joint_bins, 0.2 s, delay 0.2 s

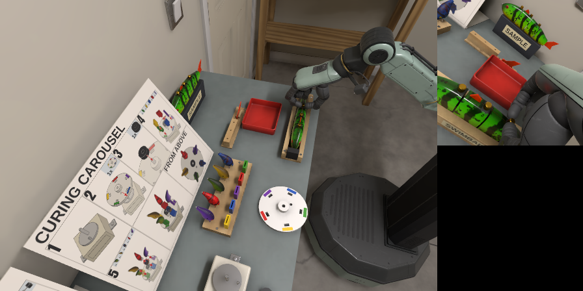R joints -8 -11 133 -5 -83 7, 481 57 58, 5 0 -100, 100 0 5, 0, tips 22 41 129, 25 66 130, 8 52 82, -13 49 74. Torso joints 723. Base. Camera 507 693 669, 24 -55 -80, -94 -32 -6

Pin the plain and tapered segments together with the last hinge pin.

128 128 128 128 128 128 14 128 124 128 127 131 128 128 128 128 128 128 128 128 128 128 128
